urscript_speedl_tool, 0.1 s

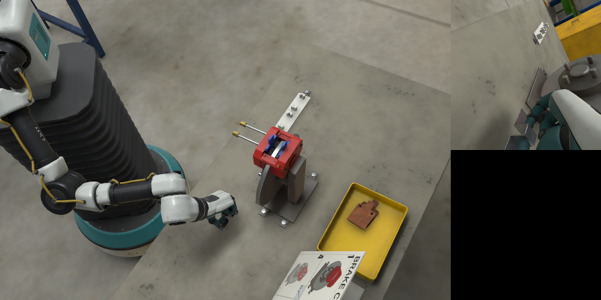R -134 1138 461, 32 92 -23, 58 0 81, 5, tips 18 32 106, 19 60 108, 7 45 63, -10 43 56, -22 42 51. Base. Camera 1950, -11 85 52, 99 13 0

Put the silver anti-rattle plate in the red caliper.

speedl(in_tool([-0.142, 0.035, -0.198, 0.00, 0.00, 0.00]), a=5)
rq_move(255)
set_thumb([0.000, 0.000, 0.000])
set_index([0.000, 0.000, 0.000])
set_middle([0.000, 0.000, 0.000])
set_ring([0.000, 0.000, 0.000])
set_little([0.000, 0.000, 0.000])
set_base([0.000, 0.000, 0.00])
